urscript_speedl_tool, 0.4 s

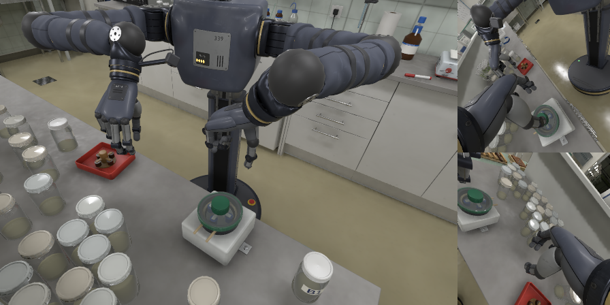R -204 367 473, 0 100 0, -10 0 -99, 35, tips 15 21 124, 24 72 125, 6 72 125, -10 41 66, -21 39 59. L 23 328 401, 0 100 0, 78 0 -62, 65, tips 15 -7 124, 24 -87 125, 6 -87 125, -10 -40 66, -21 -39 60. Base. Camera 535, 3 63 78, 100 -5 0

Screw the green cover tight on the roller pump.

halt
